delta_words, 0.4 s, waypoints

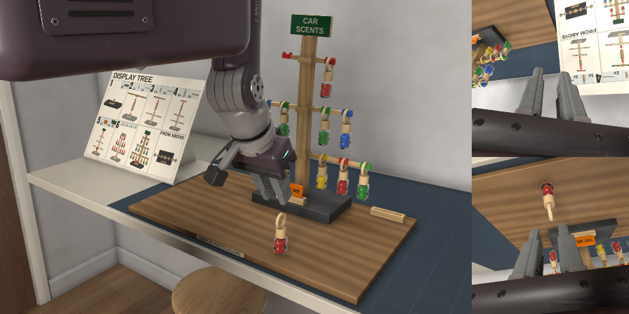R 66 287 650, 31 87 40, -79 0 61, 23. L -232 103 1020, 46 87 19, -39 0 92, 21. Base. Camera 432, 0 32 95, 100 1 0

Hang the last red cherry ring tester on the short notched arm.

R left 21 down 18 near 21 tipaway 0 B500500500
